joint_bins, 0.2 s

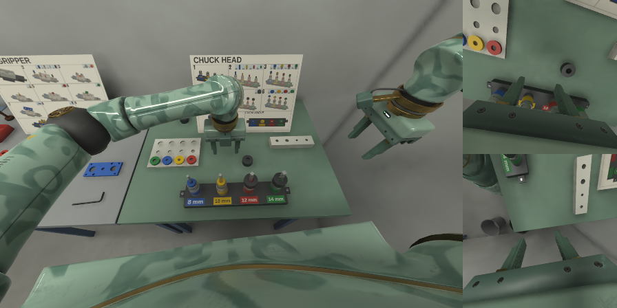R joints 71 88 -60 131 -126 117 95, 321 -379 215, 0 0 -100, 100 -1 0, 58. L joints 79 8 -84 93 114 -117 119, 414 -26 121, -1 1 -100, -7 -100 -1, 60. Torso joints 378. Base. Camera 122 -9 542, 54 -7 -84, -12 -99 0

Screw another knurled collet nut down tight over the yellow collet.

128 128 128 128 128 128 128 134 119 102 126 93 112 137 115 139 128 128 128 128
